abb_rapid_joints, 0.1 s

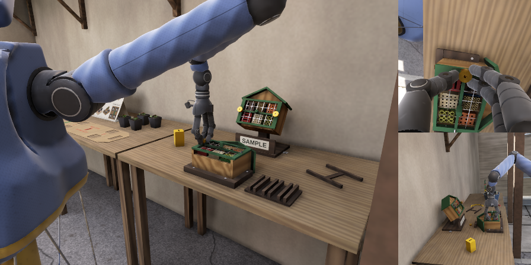R joints 10 116 -13 134 -71 16 158, 435 -564 132, 1 0 -100, 90 -44 1, 16, tips 0 -22 176, 15 17 177, -15 16 178. Torso joints 590. Base. Camera -648 -688 480, 95 12 -28, 13 -99 -1
MoveAbsJ [10.3,115.9,-13.3,134.0,-70.6,16.0,157.8], vmax, fine, tool0;
g_MoveTo 15.9;
Set_thumb [0.0,-21.7,176.4];
Set_index [15.2,17.5,177.4];
Set_middle [-15.2,16.0,177.5];
Set_torso [589.8];
Set_base [0.0,0.0,0.0];

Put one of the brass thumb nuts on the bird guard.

MoveAbsJ [8.9,117.9,-13.7,133.9,-68.0,16.5,166.0], vmax, fine, tool0;
g_MoveTo 17.7;
Set_thumb [0.0,-23.3,176.4];
Set_index [15.2,19.1,177.4];
Set_middle [-15.2,17.5,177.6];
Set_base [0.0,-0.1,0.0];
